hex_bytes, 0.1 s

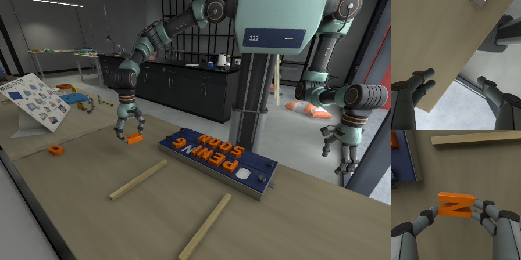R -261 372 653, -2 100 -1, -61 -2 -79, 60, tips 0 -40 145, 12 39 147, -12 35 147. L 495 373 497, 0 100 0, 9 0 100, 79, tips 0 49 145, 12 -48 147, -12 -47 146. Base. Camera 479, 1 46 89, 100 -3 0

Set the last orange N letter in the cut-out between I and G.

91073C7FF7F48087B4A388008008008008008008008008008008008008008008005ED800800800800800800800800800800800800
